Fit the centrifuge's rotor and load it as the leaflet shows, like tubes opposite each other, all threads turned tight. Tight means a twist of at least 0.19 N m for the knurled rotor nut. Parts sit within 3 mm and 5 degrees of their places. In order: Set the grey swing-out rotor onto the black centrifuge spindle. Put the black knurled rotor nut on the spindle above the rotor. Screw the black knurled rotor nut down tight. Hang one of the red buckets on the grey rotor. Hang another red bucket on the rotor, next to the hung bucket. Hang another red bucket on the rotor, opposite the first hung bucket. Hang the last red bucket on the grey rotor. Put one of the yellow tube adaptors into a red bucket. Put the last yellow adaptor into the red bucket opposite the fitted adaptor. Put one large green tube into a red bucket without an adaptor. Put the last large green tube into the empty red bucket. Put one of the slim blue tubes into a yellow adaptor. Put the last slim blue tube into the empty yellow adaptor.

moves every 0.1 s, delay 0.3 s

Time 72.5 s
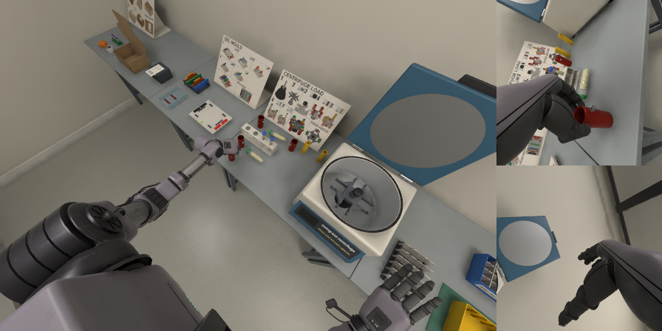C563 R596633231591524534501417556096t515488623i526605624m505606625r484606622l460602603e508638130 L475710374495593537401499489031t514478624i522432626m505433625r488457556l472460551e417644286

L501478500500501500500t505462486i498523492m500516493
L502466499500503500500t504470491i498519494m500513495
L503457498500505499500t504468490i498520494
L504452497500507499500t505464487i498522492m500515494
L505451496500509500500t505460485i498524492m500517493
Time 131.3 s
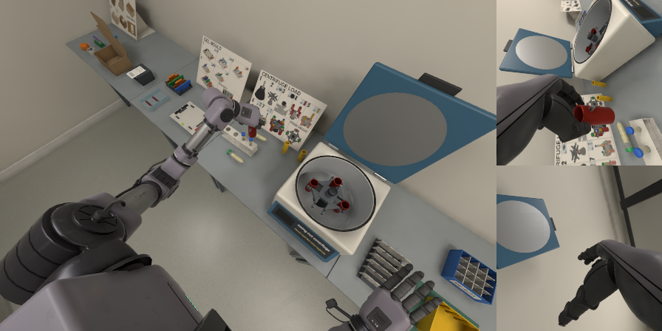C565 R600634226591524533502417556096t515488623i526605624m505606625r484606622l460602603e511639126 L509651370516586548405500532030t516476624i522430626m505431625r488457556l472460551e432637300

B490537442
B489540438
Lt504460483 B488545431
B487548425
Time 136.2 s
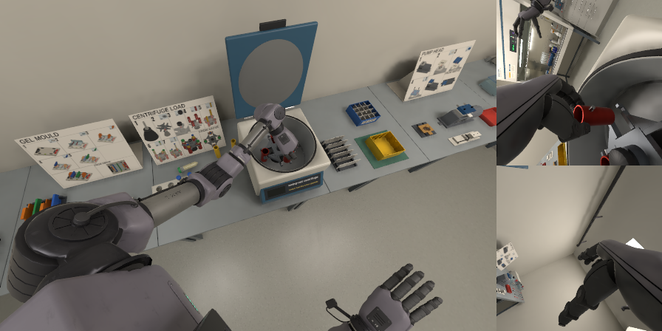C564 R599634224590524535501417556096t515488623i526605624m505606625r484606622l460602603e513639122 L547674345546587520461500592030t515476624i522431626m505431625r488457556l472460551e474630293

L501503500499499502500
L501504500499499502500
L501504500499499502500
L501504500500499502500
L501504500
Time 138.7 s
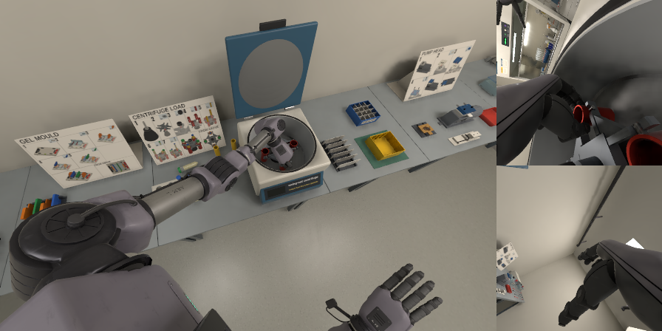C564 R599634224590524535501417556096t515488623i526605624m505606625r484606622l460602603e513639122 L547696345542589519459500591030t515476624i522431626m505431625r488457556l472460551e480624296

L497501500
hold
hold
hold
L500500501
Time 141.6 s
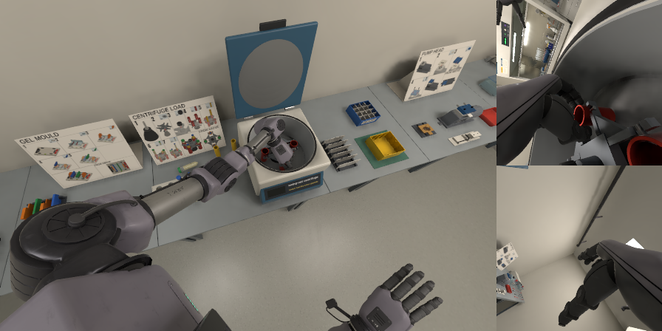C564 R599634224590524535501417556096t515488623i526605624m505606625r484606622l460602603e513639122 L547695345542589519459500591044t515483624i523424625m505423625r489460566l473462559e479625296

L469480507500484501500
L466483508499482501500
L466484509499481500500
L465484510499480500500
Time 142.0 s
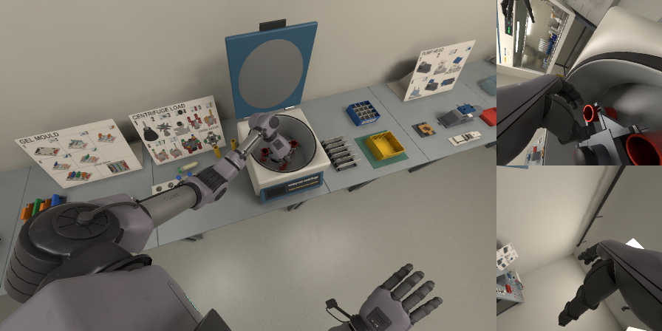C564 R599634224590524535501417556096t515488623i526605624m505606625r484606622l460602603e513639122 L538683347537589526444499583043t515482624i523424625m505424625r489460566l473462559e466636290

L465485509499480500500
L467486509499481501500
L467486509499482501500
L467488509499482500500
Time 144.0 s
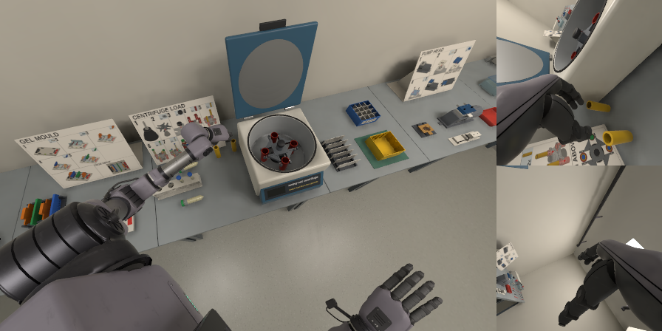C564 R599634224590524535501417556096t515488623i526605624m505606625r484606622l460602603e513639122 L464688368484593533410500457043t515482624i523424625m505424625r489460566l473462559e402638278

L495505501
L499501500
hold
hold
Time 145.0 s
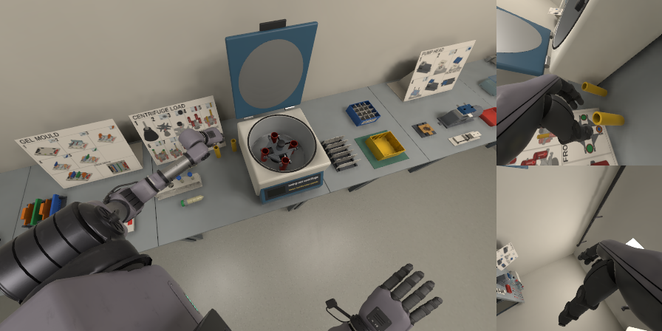C564 R599634224591524535501417556096t515488623i526605624m505606625r484606622l460602603e513639122 L458697370480593531415500447043t515482624i523424625m505424625r489460566l473462559e404640276

L500519502501499501500t500492499i500504499m500504499r500500499l500500499
L499510501t500498500i500502500m500502500r500501500l500500501
L499504500500500500500t500495500i500503500m500503500r500500499l500501500
L499500500t500502501i500499501m500500501r500500501l500500501
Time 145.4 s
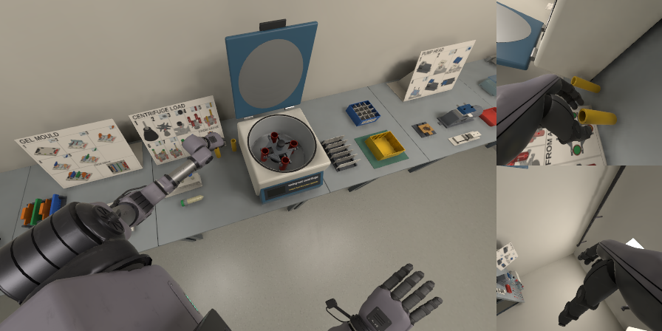C564 R599634224591524535501417556096t515488623i526605624m505606625r484606622l460602603e513639122 L457707371480593532416500446041t515481624i523425625m505425625r489460566l473462559e409643274

Lt500501500i500500501
Lt500498500i500503500m500503500
Lt500495500i499506500m500505500
Li499506500m500505500
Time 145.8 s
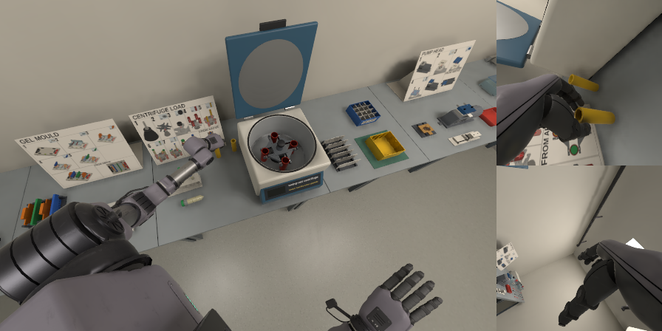C564 R599634224590524535501417556096t515488623i526605624m505606625r484606622l460602603e513639122 L457708371479592532416500446035t515478624i523427625m505427625r489460566l473463560e411643274

Lt500496500i499506500m500505500
Lt500496500i499506500m500505500
Lt500501500i500501500m500505500
Lm500505500
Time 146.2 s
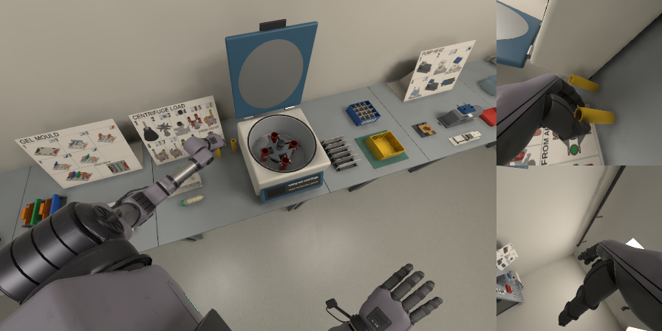C564 R599634224590524535501417556096t515488623i526605624m505606625r484606622l460602603e513639122 L457708371479592532416500446026t515474624i522433626m505433625r489460566l473462560e411643274

Lt500497500i500504499m500501500
Lt501488497i499508498m500502498r500500499l500500499
Lt501482495i499510497m500504497r500500497l500500497
Lm500506497
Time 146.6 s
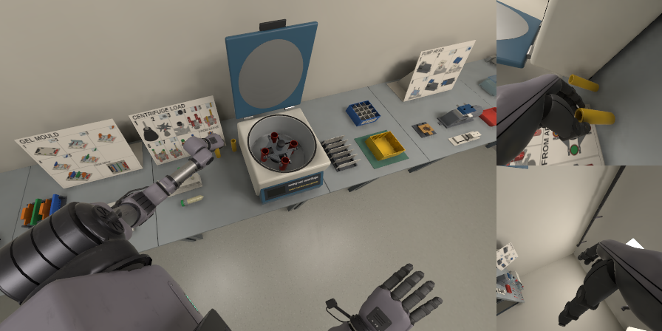C564 R599634224590524535501417556096t515488623i526605624m505606625r484606622l460602603e513639122 L457708371479592532416500446025t515476625i522434626m505437626r489460566l473462560e411643274

Lt502484496i499510497r500500497l500500497
Lr500500497l500500498
Li499511497m500507498r500500497l500500498
Lt503483496r500500497l500500498
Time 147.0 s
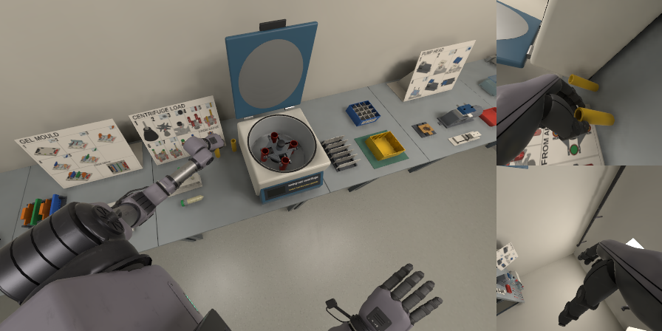C564 R599634224590524535501417556096t515488623i526605624m505606625r484606622l460602603e513639122 L457708371479592532416500446021t514473624i522435626m505437625r489460563l473462557e411643274

Lt503483495r500499497l500500498
L500499500t503482495l500499498
L500492500t502481495i499511497r500499497l500499498
L501483500m500507497r500499498l500499498
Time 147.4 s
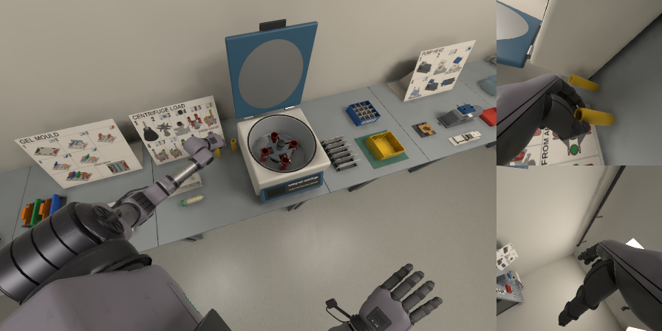C564 R599634224590524535501417556096t515488623i526605624m505606625r484606622l460602603e513639122 L457708371479592532416500446021t515473624i522436626m505437625r489460560l473462554e411643274

L507472498500503500500i499512496
L513464496500506500500t502481494r500499499l500499499
L521458494500509500500r500499499
L525456493500510500500t503479493i499513496m500508496l500499499
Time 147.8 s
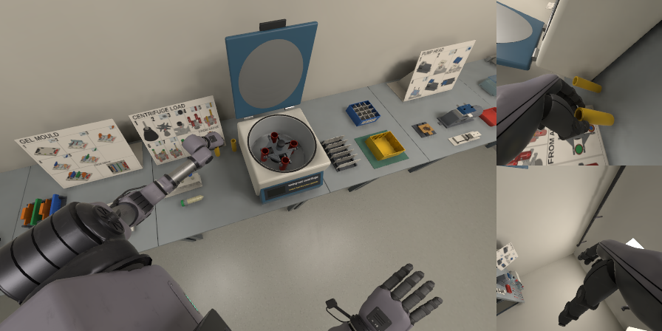C564 R599634224590524535501417556096t515488623i526605624m505606625r484606622l460602603e513639122 L458702371480592532415500447021t515473624i522435626m505437625r488458557l473461552e407642275

L527456492499511500500
L528456492499512500500m500508497
L527457493500512500500
L527457492500512499500
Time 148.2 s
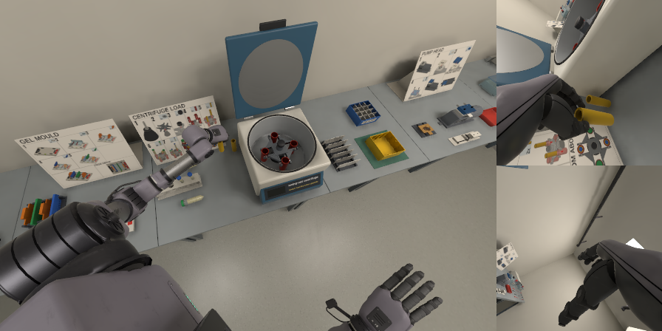C564 R599634224590524535500417556096t515488623i526605624m505606625r484606622l460602603e513639122 L468683368484592535409500460021t515473624i522436626m505438625r488457556l472460551e404639278

L528456492499512499500
L529458492499512500500
L533462491500514500500
L536468489500516500500
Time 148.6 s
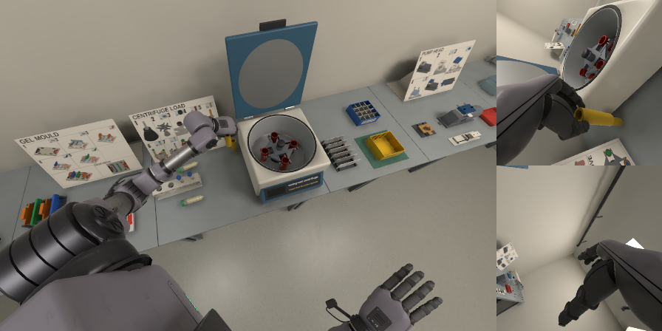C564 R599634224591524535501417556096t515488623i526605624m505606625r484606622l460602603e513639123 L480664364491592537403500476021t515472624i522435626m505437625r488457556l472460551e407637285

L539479488499517500500
L540490488499517500500
L542500488499517500500
L541507488499517500500
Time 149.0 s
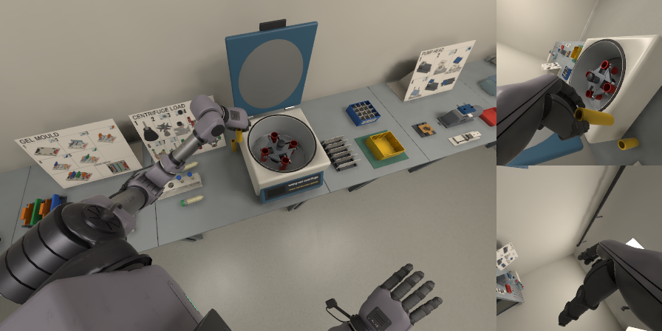C564 R599634224591524535501417556096t515488623i526605624m505606625r484606622l460602603e513639123 L495651360499592538400500499021t515472624i522435626m505437625r488457556l472460551e422639290

L541511488500518500500
L541513488500518500500
L542513488500518500500
L541513489500517499500
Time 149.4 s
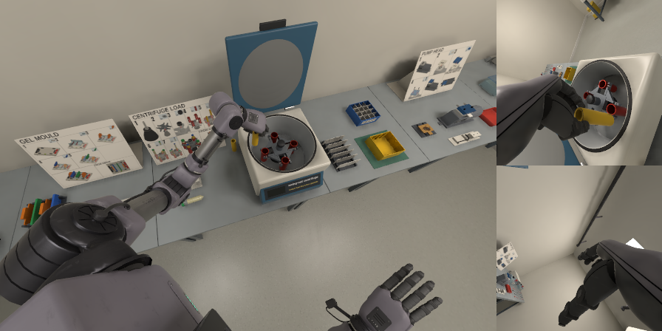C564 R599634224591524535501417556096t515488623i526605624m505606625r484606622l460602603e513640123 L511652355508593537402500522021t515472624i522435626m505437625r488457556l472460551e438642289

L541513488500518499500
L542513488500518500500
L539512489500516500500
L534512490500514500500
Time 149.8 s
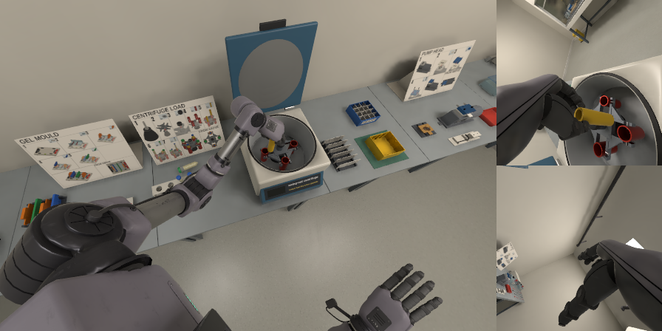C564 R599634224591524535501417556096t515488623i526605624m505606625r484606622l460602603e513640123 L532659349519593533414500550021t515472624i522435626m505437625r488457556l472460551e462640286

L523515493500510500500
L511516497500505500500
L503511499
hold
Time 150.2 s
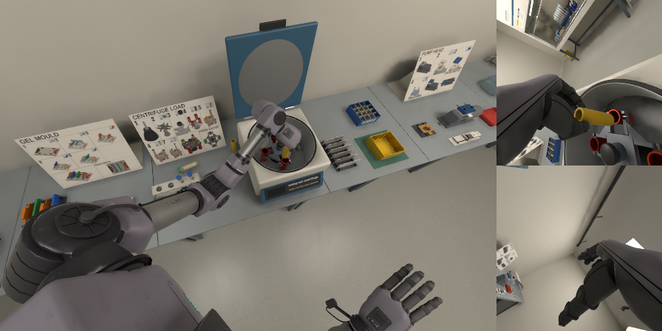C564 R599634224591524535500417556096t515488623i526605624m505606625r484606622l460602603e513640123 L547665345525593528426500567021t515472624i522435626m505437625r488457556l472460551e474635286

hold
hold
hold
L500501501499500500500
L499503501498500501500
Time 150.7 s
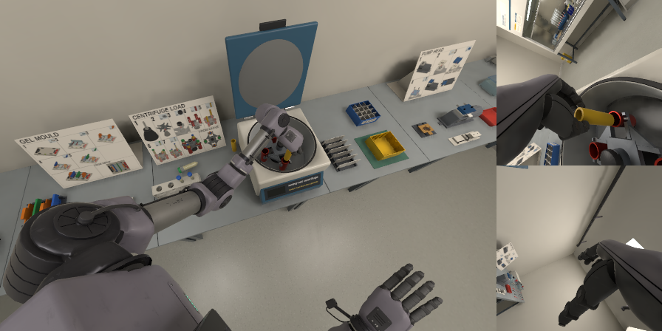C564 R599634224590524535501417556096t515488623i526605624m505606625r484606622l460602603e513639122 L548668345526593528427500568021t515472624i522435626m505437625r488457556l472460551e475635286

L499504502497500502500
L500504501497500502500
L500505501498500502500
L500506500499500501500
L500506500
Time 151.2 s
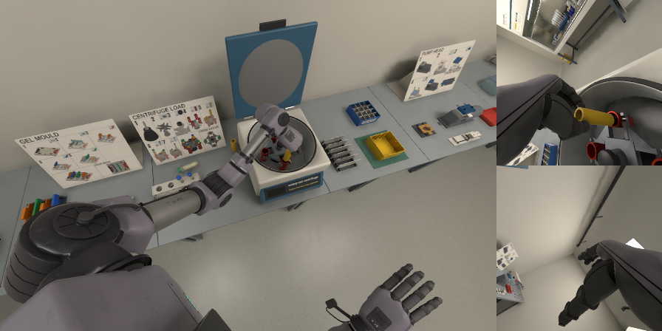C564 R599634224590524535501417556096t515488623i526605624m505606625r484606622l460602603e513639122 L547669345524594524427501568021t515472624i522435626m505437625r488457556l472460551e476633288

L500505500
L500504500
hold
hold
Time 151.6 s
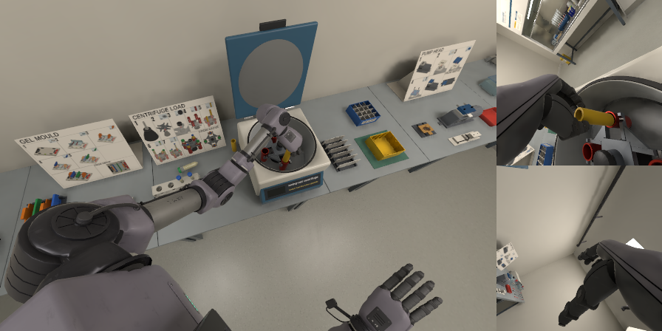C564 R599634224590524535501417556096t515488623i526605624m505606625r484606622l460602603e513639122 L547671345523595523427501568021t515472624i522435626m505437625r488457556l472460551e476633288

hold
L500506500
L500513499
L500519499
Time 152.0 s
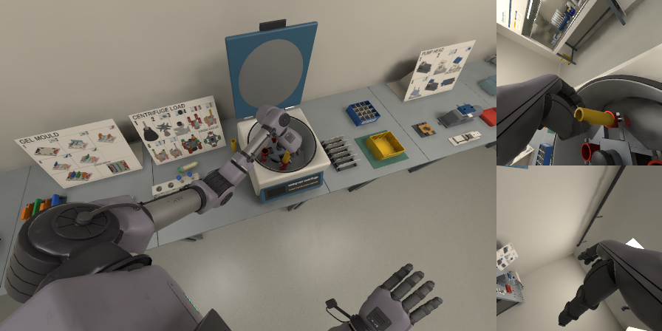C564 R599634224590524535501417556096t515488623i526605624m505606625r484606622l460602603e513639122 L547672345523595523427501568021t515472624i522435626m505437625r488457556l472460551e476633288

L500522500
L500524500
L500523500
L501521500
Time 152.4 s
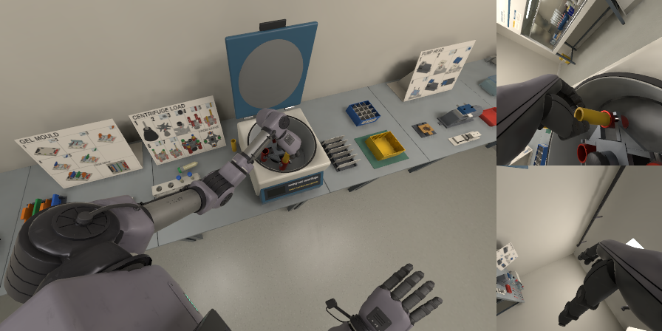C564 R599634224590524535501417556096t515488623i526605624m505606625r484606622l460602603e513639122 L548677345523595523427501568021t515472624i522435626m505437625r488457556l472460551e476634287

L501517500
L500513500
L500509500
L500504500
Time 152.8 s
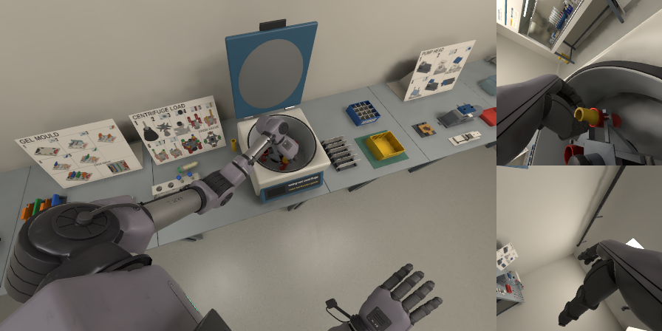C564 R599634224590524535501417556096t515488623i526605624m505606625r484606622l460602603e513639122 L548687345523595523427501568021t515472624i522435626m505437625r488457556l472460551e476633287

L500501500
hold
hold
Lt502490497i499507498m500504498
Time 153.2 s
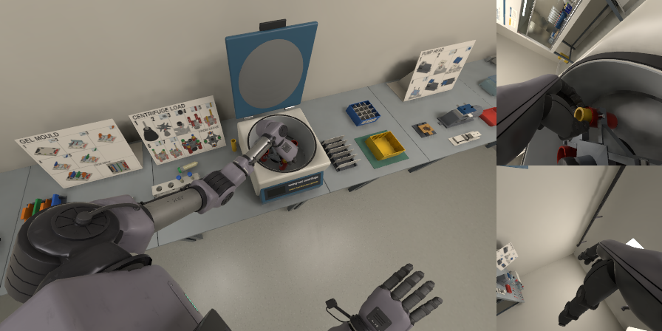C564 R599634224590524535501417556096t515488623i526605624m505606625r484606622l460602603e513639122 L548691345523595523427501568021t515472624i522435626m505437625r488457556l472460551e476633288

Lt500501500i500501500m500501500
Li500499500m500499500
hold
Lt500499500i500498500m500498500
Lt500501500
